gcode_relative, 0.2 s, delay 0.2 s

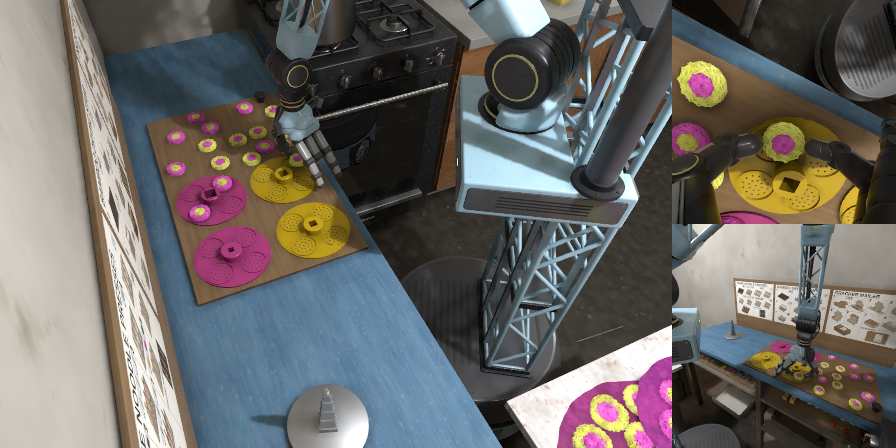R 560 -103 32, -1 1 -100, -82 58 2, 48, tips 0 -38 161, 30 118 163, 0 34 160, -30 115 165. Base. Camera 294 915 947, 11 -66 -75, -99 -15 -1

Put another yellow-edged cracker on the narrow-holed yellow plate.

G91 G1 X-4.6 Y43.5 Z5.9 A0.3 B0.4 C-7.4 S44.4
M100 (ring) 0.0 -1.3 1.0
